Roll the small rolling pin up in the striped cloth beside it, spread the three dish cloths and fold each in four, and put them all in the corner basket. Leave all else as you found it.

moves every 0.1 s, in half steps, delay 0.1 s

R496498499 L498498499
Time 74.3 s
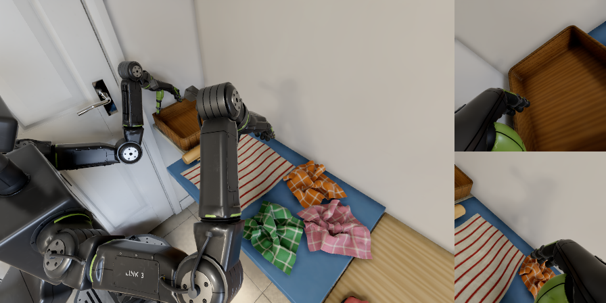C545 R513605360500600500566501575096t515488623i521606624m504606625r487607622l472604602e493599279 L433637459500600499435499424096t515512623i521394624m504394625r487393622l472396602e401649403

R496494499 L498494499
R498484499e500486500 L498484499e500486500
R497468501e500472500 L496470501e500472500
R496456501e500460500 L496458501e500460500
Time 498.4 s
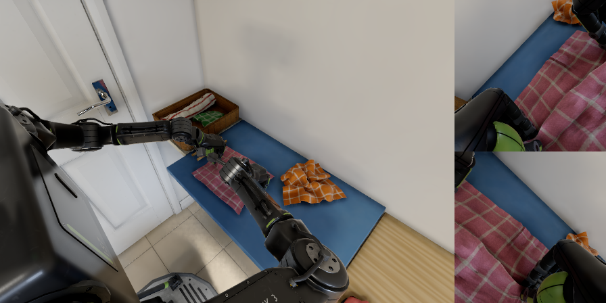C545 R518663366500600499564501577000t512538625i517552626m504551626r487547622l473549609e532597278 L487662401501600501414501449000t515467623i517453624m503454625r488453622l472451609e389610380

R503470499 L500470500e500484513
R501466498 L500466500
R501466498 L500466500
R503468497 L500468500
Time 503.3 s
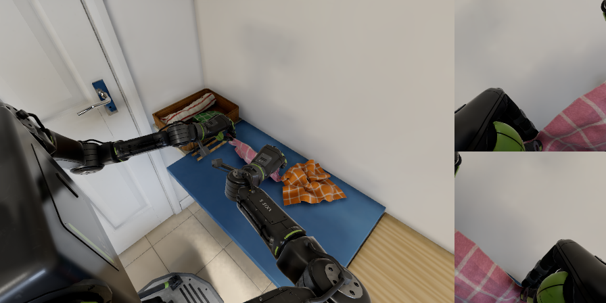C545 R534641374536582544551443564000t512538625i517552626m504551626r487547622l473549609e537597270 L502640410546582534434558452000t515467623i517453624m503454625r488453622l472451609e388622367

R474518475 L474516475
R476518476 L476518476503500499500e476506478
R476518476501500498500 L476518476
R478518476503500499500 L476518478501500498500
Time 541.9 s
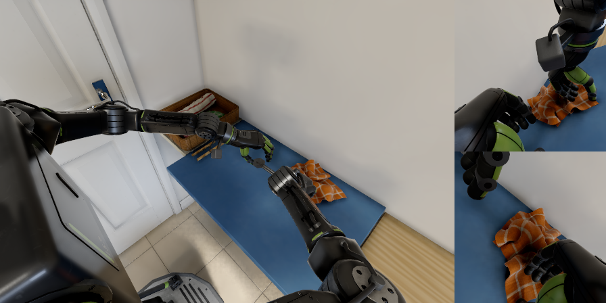C545 R552663356500600500574500567032t515524624i521572625m504570625r488571621l472570609e543588267 L525641381534594502406534497036t515478624i521428625m504428625r487427622l472425609e411601388

Rt500504500m500495500r500496500l500495500
Rt500504500i500496500m500495500r500496500l500495500
Rt500504500i500496500m500495500r500496500l500495500
Rt500504500i500496500m500495500r500496500l500495500
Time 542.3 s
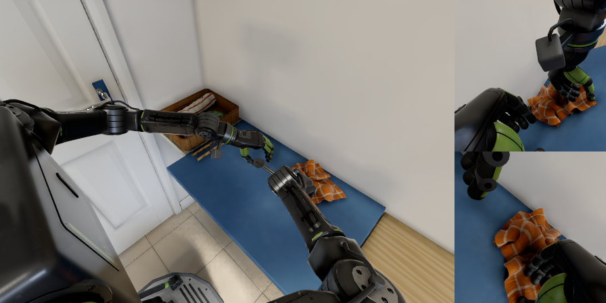C545 R552663356500600500574500567023t515528624i521568625m504563625r488566621l472564609e543588267 L525641381534594502406534497036t515478624i521428625m504428625r487427622l472425609e411601388

Rt500504500i500496500m500495500r500496500l500495500
Rt500504500i500496500m500495500r500496500l500495500
Rt500504500i500496500m500495500r500496500l501495500
Rt500504500i500496500m500495500r500496500l501495500
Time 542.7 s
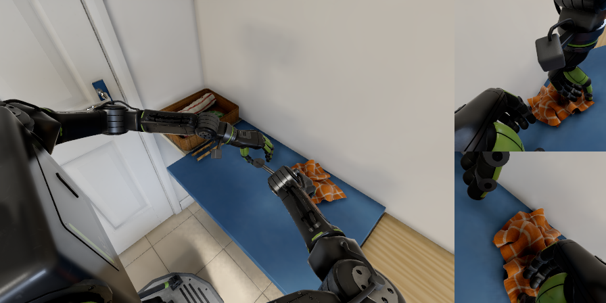C545 R551663356500600500574500567014t515532624i521564625m504557625r488561621l472557609e543588267 L525641381534594502406534497036t515478624i521428625m504428625r487427622l472425609e411601388

Rt500505500i500496500m500495500r500496500l500495500
Rt500505500i500496500m500495500r500496500l500495500
Rt500505500i500496500m500495500r500496500l500495500
Rt500505500i500496500m500495500r500496500
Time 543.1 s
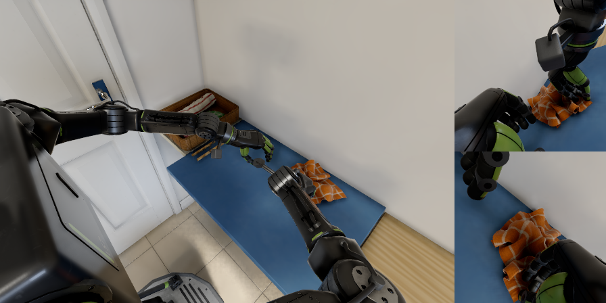C545 R551663356500600500574500567004t515537625i521560625m504551626r488556621l472551609e543588267 L525641381534594502406534497036t515478624i521428625m504428625r487427622l472425609e411601388

Rt500505500i500496500m500496500r500496500
Rt500506500i500496500r500496500
Rt500507499i500495500r500495500
Rt500507499i500495500r500496500
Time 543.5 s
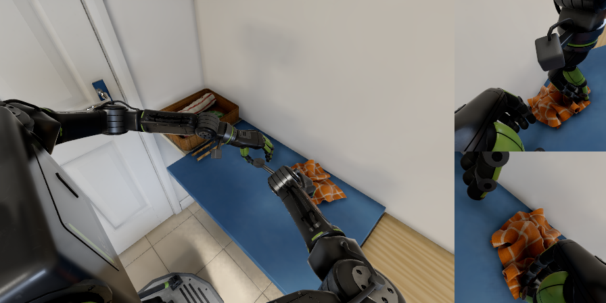C545 R551663356500600500574500567000t515540625i521556625m504548626r488551621l472549609e543588267 L525641381534594502406534497036t515478624i521428625m504428625r487427622l472425609e411601388

Ri500495500r500497500
Ri500494499
hold
Rt501512496i499492497m501497498
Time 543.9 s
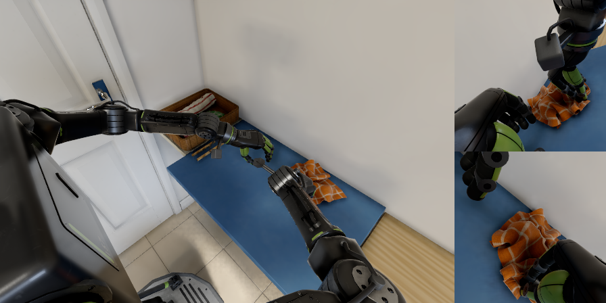C545 R552663356500600500574500567000t515543625i521552626m504548626r488547622l472549609e543588267 L525641381534594502406534497036t515478624i521428625m504428625r487427622l472425609e411601388

Rt502520493i499489496m501495497
Rt503525489i498486494m501493496
Rt503524490
hold
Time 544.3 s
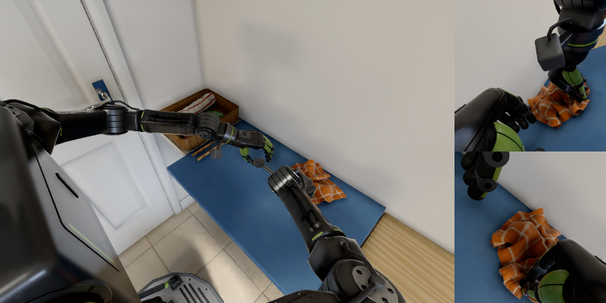C545 R551663356500600500574500568000t514546625i519553626m504546625r488547622l472549609e543588267 L525641381534594502406534497036t515478624i521428625m504428625r487427622l472425609e411601388

hold
hold
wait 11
R501496492
R501486490
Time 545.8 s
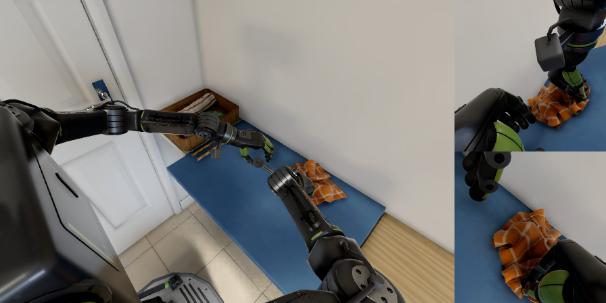C545 R551662355500600500574500568000t514546625i518553626m504546625r488547622l472549609e543588267 L525641381534594502406534497036t515478624i521428625m504428625r487427622l472425609e411601388

R501474490
R497466489
R495474477500498500500
R494488467500494500500
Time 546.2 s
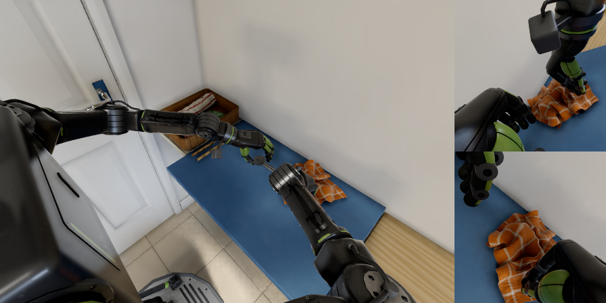C545 R551657353500600499574501568000t514546625i518554626m504546625r488547622l472549609e545586263 L525641381534594502406534497036t515478624i521428625m504428625r487427622l472425609e411601388

R493496462500492500500t501497500i503496499m500504500r500504500l500504500e513490466
R491498462500492500500e512490468
R493496462500492500500
R494496460500492500500t500503498i500495498m500502500
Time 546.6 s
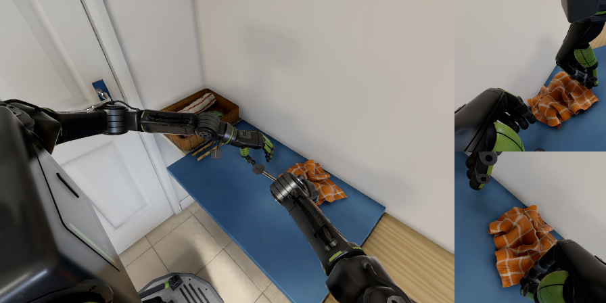C545 R550657345500600499569500572000t515543625i521553626m504549625r488551621l472552609e548584256 L525641381534594502406534497036t515478624i521428625m504428625r487427622l472425609e411601388

R493496462500492500500t500503499
R491496462500492500500
R493496462500492500500t501504499
R493498462500492500500
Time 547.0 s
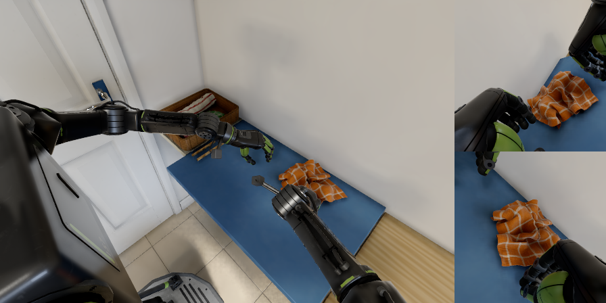C545 R549656338500600500565500576000t515543624i521552626m504550624r488551622l472553609e549583249 L525641381534594502406534497036t515478624i521428625m504428625r487427622l472425609e411601388

R491498462500492500500
R491498462500492500500
R493498464500494500500t500503498i500497499
R493498468500494500500
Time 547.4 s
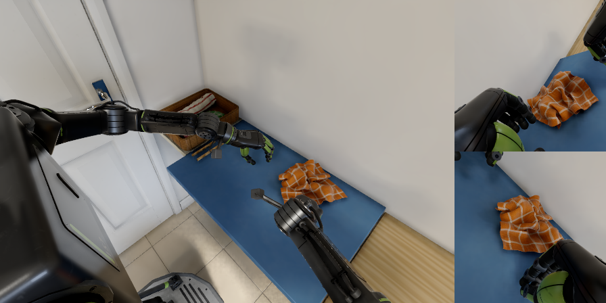C545 R547656329500600500561500579000t515544624i521553626m504550624r488551622l472553609e550582239 L526641381534594502406534497036t515478624i521428625m504428625r487427622l472425609e411601388

R495496475
R495496482500496500500
R497498489
Re501494503
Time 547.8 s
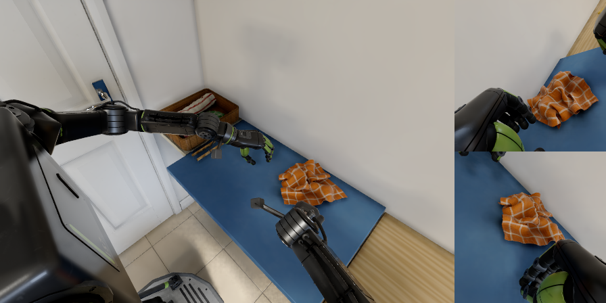C545 R546656325500600500558500581000t515543623i522552626m504550624r488551622l472553609e550581235 L526641381534594502406534497036t515478624i521428625m504428625r487427622l472425609e411601388

hold
L498498499
hold
hold
R496498499
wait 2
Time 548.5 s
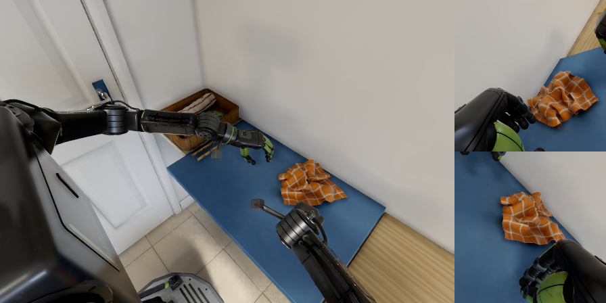C545 R546656325500600500558500581000t515543623i522552626m504550624r488551622l472553609e550581235 L526641381534594502406534497036t515478624i521428625m504428625r487427622l472425609e411600388

hold
R498494508503500499500t500500499i500500499m500502501r500502500l500503501
R499490516505502497500t500489501i501510501m500510501r499512501l497511501
R500488527506504496500t499477501i501521501m500521502r500517501l500517501
R502486534508504494500t500475501i500519501m500523501r500519500l500520500
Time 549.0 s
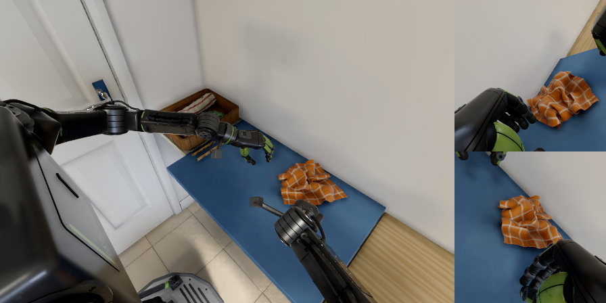C545 R547655328502600503559497580012t514533624i522562627m504559626r487561622l471563610e550581237 L526641381534594502406534497036t515478624i521428625m504428625r487427622l472425609e411600388

R501484536509504492500i499516499m500516500l501515499
R499482535509506492500m500508499r500510499l501509499
R501482536509506492500i499504499l501504499
R501484536511504493500
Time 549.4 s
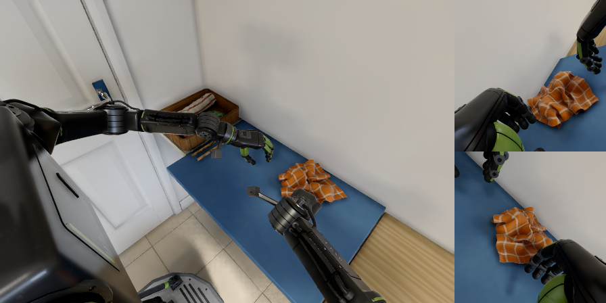C545 R547652337507599509562489578045t515517624i521577626m504576625r487576621l472578609e549584243 L526641381534594502406534497036t515478624i521428625m504428625r487427622l472425609e411600388

R502490534509504492500
R504494535509504492500t500501500i500499500
R505500535509504492500e493510534
R507506536509506492500
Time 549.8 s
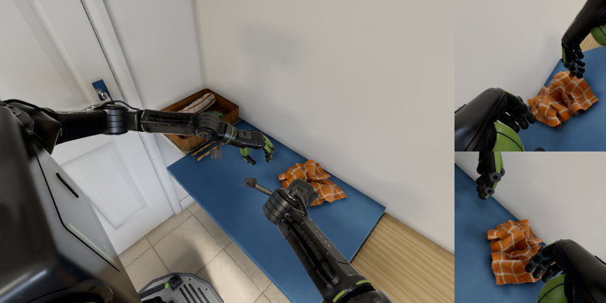C545 R549651345513598515563480575045t515517624i521577625m504576625r487577621l472578609e548586248 L526641381534594502406534497036t515478624i521428625m504428625r487427622l472425609e411600388

R507508536509506492500
R507510536508506494500
R507510536508504494500
R507510532507504492500
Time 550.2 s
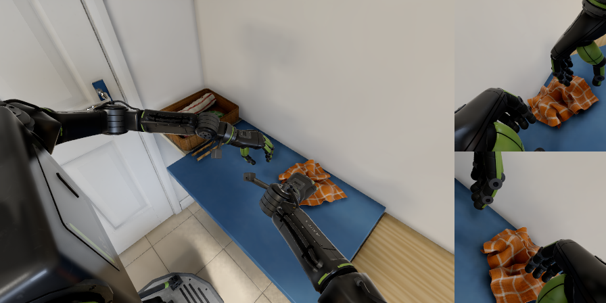C545 R551653352518597519565474571044t515517624i521576626m504576625r487577621l472578609e546589254 L526641381534594502406534497036t515478624i521428625m504428625r487427622l472425609e411601388

R503514522506504494500
R500520513
R501522504
R500516500
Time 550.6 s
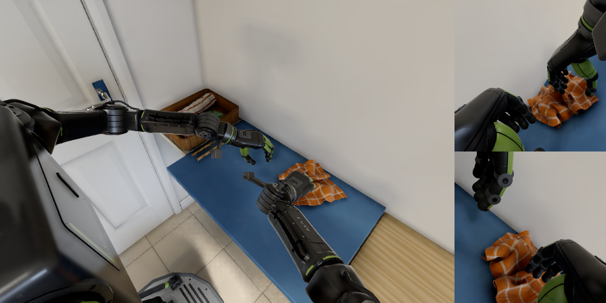C545 R552657357521595522566469569044t515517624i521576626m504576625r487577621l472578609e543594258 L525641381534594502406534497036t515478624i521428625m504428625r487427622l472425609e411601388

hold
R499500497
hold
hold
hold
R501498498
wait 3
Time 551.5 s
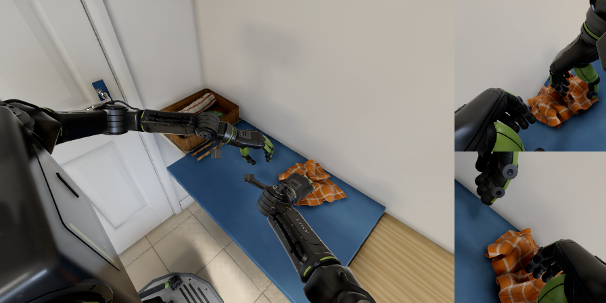C545 R552659357521595522566469569044t515517624i521576626m504576625r487577621l472578609e542595258 L525641381534594502406534497036t515478624i521428625m504428625r487427622l472425609e411601388

R501500498
R501502498
R499506497
R498506499
R498506499
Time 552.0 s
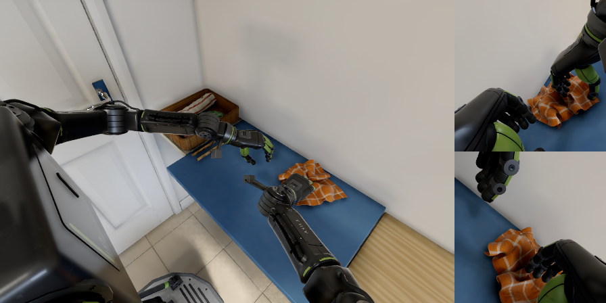C545 R552660357521595522566469569044t515517624i521576626m504576625r487577621l472578609e542596258 L526641381534594502406534497036t515478624i521428625m504428625r487427622l472425609e411601388

R498504499
Rt501500500
hold
R499502497
hold
R499502496e501496504
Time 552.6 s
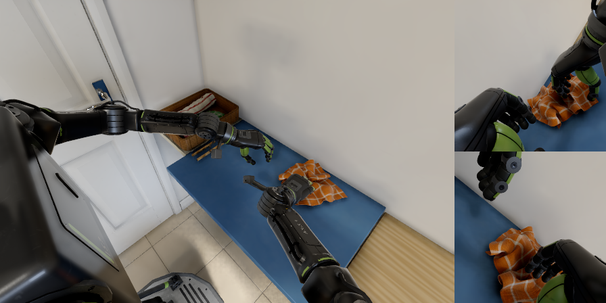C545 R552661357521595522566469569043t515518624i521576626m504576625r487577621l472578609e542596259 L525641381534594502406534497036t515478624i521428625m504428625r487427622l472425609e411601388

R497502489t501498501
R495502482500498500500
R494502473500496500500
R495502465500494500500
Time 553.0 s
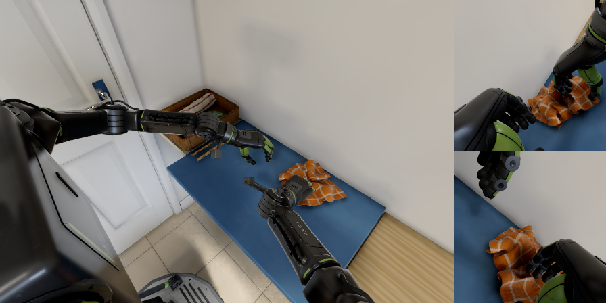C545 R552661355521595522565469569042t516520624i521576626m504576625r487577621l472578609e542595257 L525641381534594502406534497036t515478624i521428625m504428625r487427622l472425609e411600388

R494502460500494500500t499496500
R494502460500494500500t499495500
R493504462500494500500
R493504462498494499500
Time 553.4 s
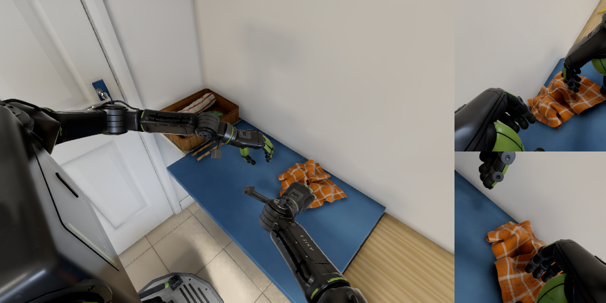C545 R551660348520595523563469572043t516519624i521576626m504576625r487577621l472578609e544594250 L525641381534594502406534497036t515478624i521428625m504428625r487427622l472425609e411600388

R493504462498494499500t499495500
R493502462500494500500e506492468
R493504462500494500500e506490468
R495504463500492500500t498495500
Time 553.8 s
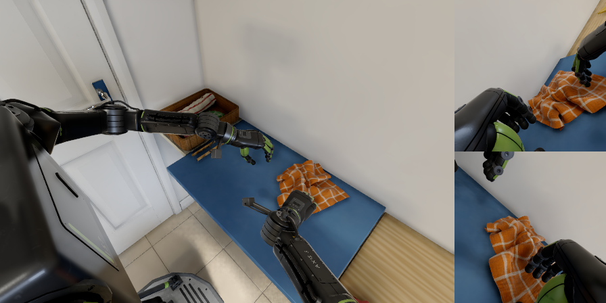C545 R549660341519595524559470574043t516518624i521576626m504576625r487577621l472578609e545593243 L525641381534594502406534497036t515478624i521428625m504428625r487427622l472425609e411600388

R493504462500494500500
R494504460500494500500
R494504460500494500500t499494501
R493504462500494500500
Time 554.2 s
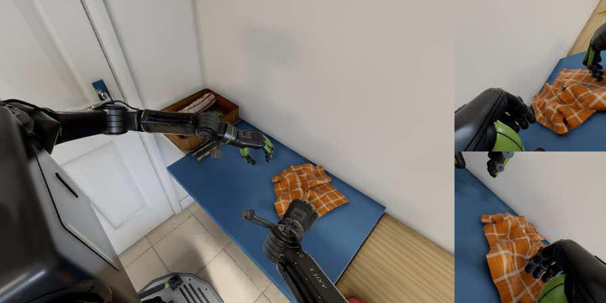C545 R548660333518595525555469577043t515518624i521576626m504576625r487577621l472578609e546591233 L525641381534594502406534497036t515478624i521428625m504428625r487427622l472425609e411600388

R492504466500494500500
R493504468498494499500
R496504473
R497504478500498500500
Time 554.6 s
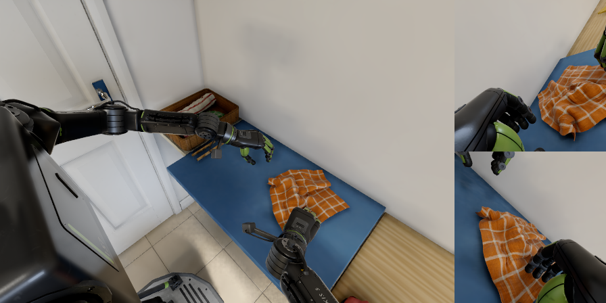C545 R547660327517595525552470580044t515517624i521576626m504576625r487577621l472578609e546589228 L525641381534594502406534497036t515478624i521428625m504428625r487427622l472425609e411600388

hold
hold
hold
hold
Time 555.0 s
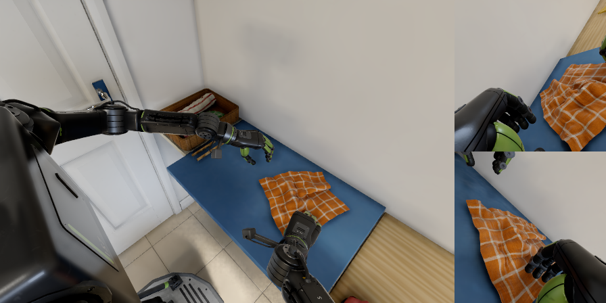C545 R547660325517595526552469580044t515517624i521576626m504576625r487577621l472578609e546589226 L526641381534594502406534497036t515478624i521428625m504428625r487427622l472425609e411600388

hold
hold
L504504495
Rt500495500 L512512489499502497500
L518520483499506496500
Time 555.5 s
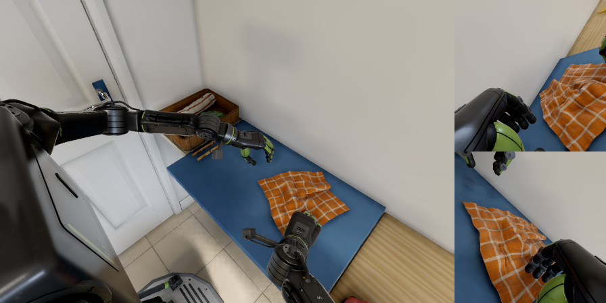C545 R547660325517595526552469580044t515517624i521576626m504576625r487577621l472578609e546589226 L527643380535594501406535497036t515478624i521428625m504428625r487427622l472425609e412601387

L523524480500506494500
L524524478500506494500
L524526476500506494500
Rt500495501 L524526478502508494500
